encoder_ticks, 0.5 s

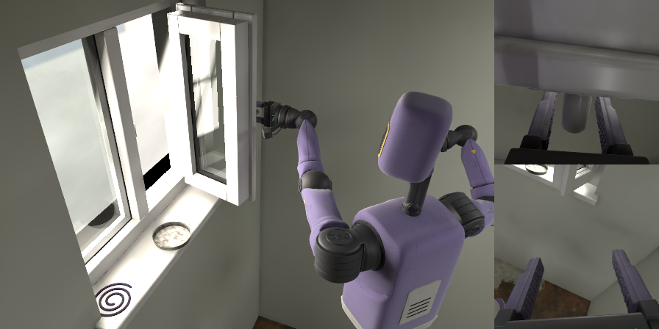R joints 18 61 24 101 -59 84 -62, 328 -268 1625, 47 83 -30, 86 -36 36, 68. L joints 85 -18 -8 35 110 69 148, 572 121 1717, 73 68 0, 0 0 100, 37. Torso joints 845. Camera -460 556 2233, 78 -32 -54, -38 -92 -1
2258,2743,2324,3192,1372,3009,1341,68,3010,1839,1958,2444,3299,2832,3735,37,845

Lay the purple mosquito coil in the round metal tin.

2239,2740,2356,3187,1378,3026,1336,68,2929,1807,1879,2614,3317,2923,3664,38,845
